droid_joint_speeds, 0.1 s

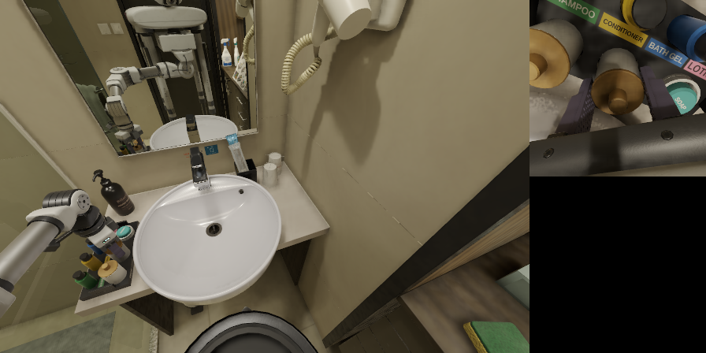R joints -90 91 97 88 89 83 43, 632 410 63, 1 1 -100, 65 76 1, 48. Torso joints 650. Base. Camera 253 -13 649, 74 -12 -67, -16 -99 0

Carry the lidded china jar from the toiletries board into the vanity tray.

[0.00, 0.00, 0.00, 0.00, 0.00, 0.00, 0.00, 0.43, 0.000, 0.000, 0.000, 0.00]
